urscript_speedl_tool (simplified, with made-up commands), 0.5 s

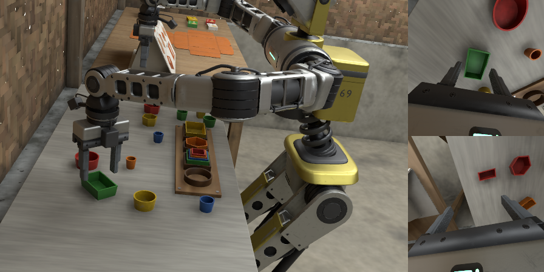R -142 448 1605, 0 100 0, 5 0 -100, 110. L -160 529 943, 1 100 0, 75 -1 66, 64. Base. Camera 581, 6 40 91, 99 -14 0

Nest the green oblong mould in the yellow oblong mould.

right: speedl(in_tool([0.000, 0.000, 0.000, 0.00, 0.00, 0.00]), a=5)
right: rq_move(0)
left: speedl(in_tool([0.000, -0.001, 0.031, 0.00, 0.00, 0.00]), a=5)
left: rq_move(107)
set_base([0.000, 0.000, 0.000])
